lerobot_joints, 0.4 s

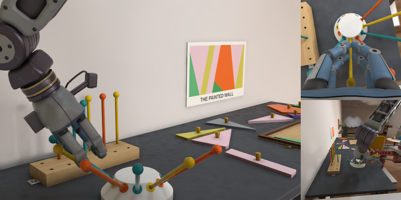R joints 64 51 84 -27 66 -128, 437 -564 108, -50 7 -86, 17 99 -1, 0, tips 18 -6 146, 18 7 146, -18 9 147, -18 -11 147. Torso joints 429. Base. Camera 758 -49 326, -67 -72 -18, -74 68 0
{"j1.pos": 63.6, "j2.pos": 51.3, "j3.pos": 83.6, "j4.pos": -27.0, "j5.pos": 66.2, "j6.pos": -128.1, "grip.pos": 0, "thumb_x.pos": 18.4, "thumb_y.pos": -5.9, "thumb_z.pos": 146.3, "index_x.pos": 18.4, "index_y.pos": 7.4, "index_z.pos": 146.2, "middle_x.pos": -18.4, "middle_y.pos": 9.0, "middle_z.pos": 147.0, "ring_x.pos": -18.4, "ring_y.pos": -11.1, "ring_z.pos": 146.9, "t1.pos": 428.8, "forward.pos": 0.0, "left.pos": 0.0, "turn_left.pos": 0.0}

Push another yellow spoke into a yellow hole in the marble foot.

{"j1.pos": 63.6, "j2.pos": 51.3, "j3.pos": 83.6, "j4.pos": -27.1, "j5.pos": 66.2, "j6.pos": -128.1, "grip.pos": 13, "thumb_x.pos": 18.4, "thumb_y.pos": -15.9, "thumb_z.pos": 146.3, "index_x.pos": 18.4, "index_y.pos": 16.7, "index_z.pos": 147.0, "middle_x.pos": -18.4, "middle_y.pos": 16.0, "middle_z.pos": 146.0, "ring_x.pos": -18.4, "ring_y.pos": -17.3, "ring_z.pos": 146.2, "t1.pos": 428.8, "forward.pos": 0.0, "left.pos": 0.0, "turn_left.pos": 0.0}
